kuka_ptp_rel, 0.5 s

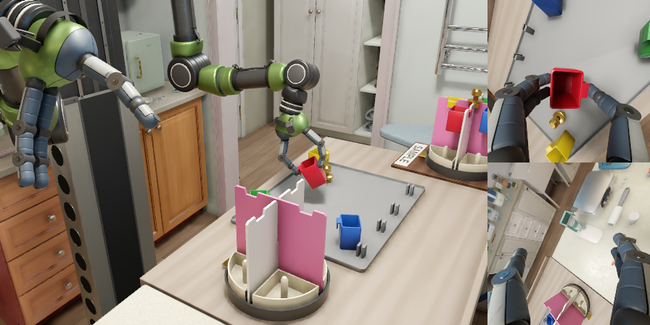R joints 30 18 120 43 -75 119, 631 -431 443, 65 -21 -73, -68 -59 -44, 126, tips 0 -75 146, 12 74 147, -12 74 147. L joints 13 -6 106 18 -111 17, 469 257 109, 47 -2 -88, -77 -50 -40, 48, tips 0 33 145, 12 -32 147, -12 -33 147. Torso joints 826. Base. Camera 1049 -656 629, -60 68 -43, 76 65 -3

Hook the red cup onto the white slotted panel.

L: PTP_REL {A1 -13.89, A2 0.41, A3 3.61, A4 -18.84, A5 0.43, A6 -20.15}
L: GRIP(33.7)
